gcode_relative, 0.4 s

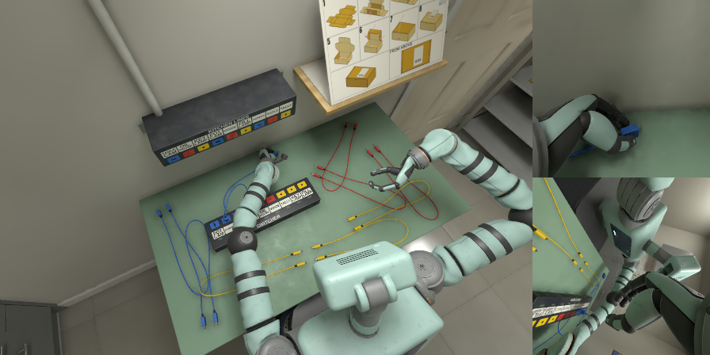R 417 -252 1075, 56 66 -50, -76 65 0, 23, tips 13 21 104, 18 57 105, 4 57 105. L 779 -91 827, 21 -65 -73, -95 -31 -1, 18, tips 13 -24 104, 18 -53 106, 4 -56 105. Base. Camera 212 184 1806, 43 -18 -88, -44 -90 -3

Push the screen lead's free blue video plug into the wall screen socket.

T1 G91 G1 X0.0 Y0.0 Z0.0 A0.0 B0.0 C0.0 S22.7
T2 G91 G1 X0.0 Y0.0 Z0.0 A0.0 B0.0 C0.0 S7.7
T2 M100 (thumb) -0.2 -0.7 0.0
T2 M100 (index) 0.0 2.2 0.0
T2 M100 (middle) -0.2 2.6 -0.1
